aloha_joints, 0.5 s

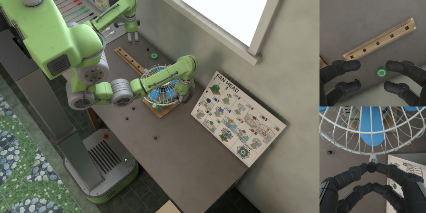R joints 23 -27 82 57 121 144 99, 430 -353 205, 0 -2 -100, 100 -1 0, 9, tips 19 -14 146, 18 11 146, -18 5 144, -18 -6 144. L joints -10 -20 84 47 57 -144 -52, 484 125 221, 0 0 -100, 49 87 0, 36, tips 19 26 130, 18 -26 131, -18 -26 131, -18 26 131. Torso joints 831. Base. Camera -165 -854 1350, 35 40 -84, 75 -66 0
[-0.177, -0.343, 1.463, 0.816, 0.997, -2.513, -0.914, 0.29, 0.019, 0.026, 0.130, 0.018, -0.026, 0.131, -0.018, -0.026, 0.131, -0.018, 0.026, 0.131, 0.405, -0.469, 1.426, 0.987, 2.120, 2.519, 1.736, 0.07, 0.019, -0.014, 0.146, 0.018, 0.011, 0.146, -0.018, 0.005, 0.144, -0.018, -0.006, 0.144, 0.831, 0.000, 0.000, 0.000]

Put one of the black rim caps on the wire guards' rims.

[-0.177, -0.343, 1.463, 0.816, 0.997, -2.513, -0.913, 0.28, 0.019, 0.026, 0.130, 0.018, -0.026, 0.131, -0.018, -0.026, 0.131, -0.018, 0.026, 0.130, 0.396, -0.453, 1.376, 1.001, 2.136, 2.486, 1.768, 0.00, 0.019, 0.000, 0.140, 0.018, -0.009, 0.137, -0.018, -0.008, 0.137, -0.018, 0.007, 0.138, 0.831, 0.000, 0.000, 0.000]
